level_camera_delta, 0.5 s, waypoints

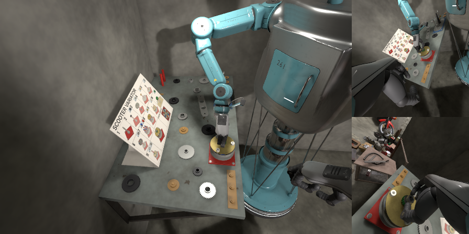R 130 658 508, 0 100 0, -24 0 -97, 15, tips 17 26 106, 17 68 108, 7 44 74. L 268 473 194, 0 100 0, 71 0 -70, 14, tips 17 -27 106, 17 -68 108, 6 -44 74. Base. Camera 757, -8 69 72, 99 12 0

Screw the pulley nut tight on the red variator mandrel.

R500498497500428499499t500500500i500500500m500500500 L500500499500500500501t499500500i500500500m500500500 B500500500
